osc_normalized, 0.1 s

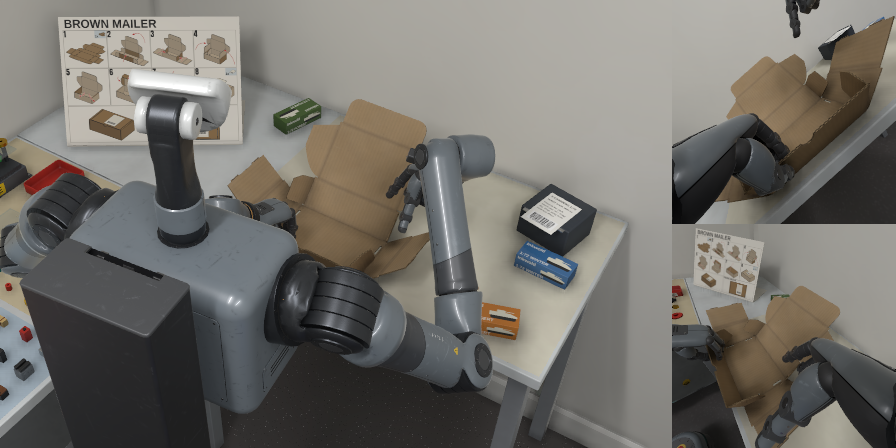R 537 -139 983, -34 30 -89, 87 47 -18, 71, tips 17 -13 122, 29 106 124, 6 44 75, -13 40 67. L 488 88 846, 25 -6 -97, -94 24 -26, 0, tips 17 -38 122, 24 -53 124, 6 -52 124, -13 -49 121. Base. Camera -616 -523 2035, 68 30 -67, 43 -90 2

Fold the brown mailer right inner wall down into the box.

[0.000, 0.000, 0.000, 0.000, 0.000, 0.000, -0.46, 0.000, 0.000, 0.000, 0.000, 0.000, 0.000, 0.000, 0.000, 0.000, 0.000, 0.000, 0.000, 0.000, 0.000, 0.000, 0.000, 0.000, 0.000, 1.00, 0.000, 0.000, 0.000, 0.000, 0.000, 0.000, 0.000, 0.000, 0.000, 0.000, 0.000, 0.000, -0.003, 0.000, 0.000]
